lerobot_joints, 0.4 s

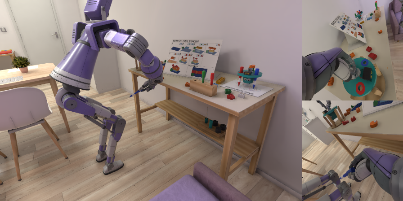R joints 41 89 -57 112 143 -38 -29, 268 -243 729, -54 63 -56, 84 44 -33, 11, tips 15 34 124, 23 60 125, 6 59 125, -10 43 56. L joints 104 52 -66 105 85 -63 -5, 544 131 896, 0 -2 -100, -59 81 -2, 15, tips 15 -33 124, 24 -64 125, 7 -63 125, -10 -43 56. Torso joints 331. Base. Camera -316 -1212 1168, 51 75 -43, 81 -59 -6
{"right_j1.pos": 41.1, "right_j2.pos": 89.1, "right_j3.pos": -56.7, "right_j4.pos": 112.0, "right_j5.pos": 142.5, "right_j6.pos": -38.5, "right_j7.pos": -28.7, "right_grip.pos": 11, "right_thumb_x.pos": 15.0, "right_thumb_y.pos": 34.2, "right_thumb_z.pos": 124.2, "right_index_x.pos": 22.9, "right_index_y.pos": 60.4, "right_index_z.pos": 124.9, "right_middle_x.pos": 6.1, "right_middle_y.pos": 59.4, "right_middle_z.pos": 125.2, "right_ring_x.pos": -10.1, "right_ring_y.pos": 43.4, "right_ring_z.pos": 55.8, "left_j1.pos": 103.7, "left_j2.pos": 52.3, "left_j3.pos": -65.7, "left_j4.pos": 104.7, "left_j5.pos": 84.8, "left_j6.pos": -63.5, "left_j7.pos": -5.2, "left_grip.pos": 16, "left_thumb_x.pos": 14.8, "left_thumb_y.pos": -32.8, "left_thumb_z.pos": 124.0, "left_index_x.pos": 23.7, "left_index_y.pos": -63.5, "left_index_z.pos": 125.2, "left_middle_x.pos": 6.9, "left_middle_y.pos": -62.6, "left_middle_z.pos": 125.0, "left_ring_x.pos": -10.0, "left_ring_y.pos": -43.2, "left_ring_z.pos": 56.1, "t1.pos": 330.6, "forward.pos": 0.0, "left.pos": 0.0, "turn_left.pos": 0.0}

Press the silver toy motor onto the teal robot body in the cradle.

{"right_j1.pos": 41.1, "right_j2.pos": 89.0, "right_j3.pos": -56.7, "right_j4.pos": 112.0, "right_j5.pos": 142.5, "right_j6.pos": -38.5, "right_j7.pos": -28.7, "right_grip.pos": 0, "right_thumb_x.pos": 16.6, "right_thumb_y.pos": 49.2, "right_thumb_z.pos": 119.2, "right_index_x.pos": 21.4, "right_index_y.pos": 51.4, "right_index_z.pos": 121.9, "right_middle_x.pos": 6.0, "right_middle_y.pos": 52.4, "right_middle_z.pos": 122.2, "right_ring_x.pos": -10.1, "right_ring_y.pos": 43.1, "right_ring_z.pos": 55.9, "left_j1.pos": 104.0, "left_j2.pos": 52.2, "left_j3.pos": -65.6, "left_j4.pos": 104.8, "left_j5.pos": 84.8, "left_j6.pos": -63.7, "left_j7.pos": -5.0, "left_grip.pos": 0, "left_thumb_x.pos": 18.7, "left_thumb_y.pos": -65.2, "left_thumb_z.pos": 109.9, "left_index_x.pos": 21.2, "left_index_y.pos": -46.9, "left_index_z.pos": 119.0, "left_middle_x.pos": 5.7, "left_middle_y.pos": -46.5, "left_middle_z.pos": 117.1, "left_ring_x.pos": -10.0, "left_ring_y.pos": -43.3, "left_ring_z.pos": 56.1, "t1.pos": 330.7, "forward.pos": -0.1, "left.pos": 0.1, "turn_left.pos": 0.0}
